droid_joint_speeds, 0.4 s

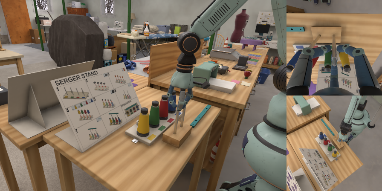R joints -31 11 123 -5 39 -29, 319 201 174, 0 1 -100, 44 90 1, 17, tips 0 -18 145, 14 8 145, -14 8 145. Torso joints 279. Camera 38 811 505, 55 -73 -41, -78 -62 5

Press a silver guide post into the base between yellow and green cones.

[0.01, 0.12, 0.04, -0.02, -0.16, 0.01, 1.00, 0.000, 0.029, -0.012, -0.034, -0.020, -0.018, 0.034, -0.019, -0.018, 0.000]
